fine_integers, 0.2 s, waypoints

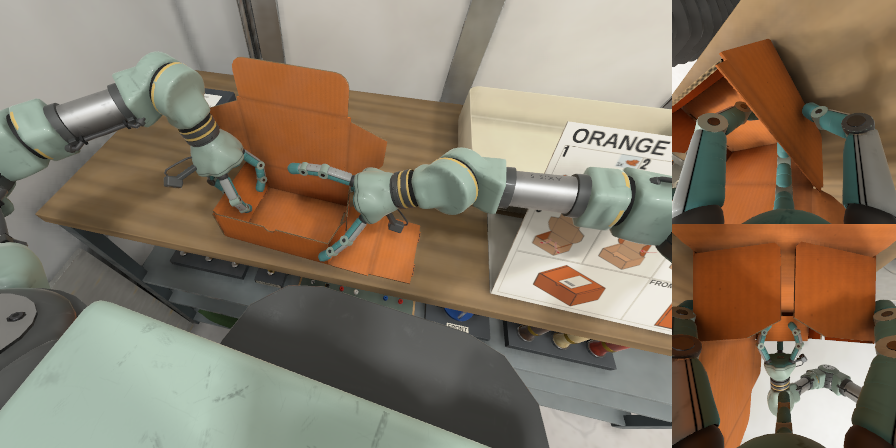R 412 161 926, -5 86 -50, -88 20 43, 142, tips 0 -94 139, 84 50 137, -78 45 142. L 413 329 884, 1 -26 -97, -3 97 -26, 48, tips 0 33 147, 28 -16 146, -28 -16 146. Base. Head 19 55. Camera 93 25 1363, 54 18 -82, 32 -95 0
41241,16097,92619,-12490,20196,12071,14210,0,-9363,13943,8388,5026,13745,-7787,4473,14226,41299,32949,88371,-467,31089,-4114,4811,0,3252,14704,2760,-1579,14601,-2765,-1581,14624,0,0,0,3245,9655

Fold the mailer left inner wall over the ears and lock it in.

41204,16110,92613,-12567,20200,12101,14210,0,-8910,14202,8031,4593,14052,-7784,4459,14235,41649,33712,87472,-530,31121,-4201,4894,0,3209,14679,2756,-1580,14700,-2795,-1508,14717,20,10,-7,3238,9651
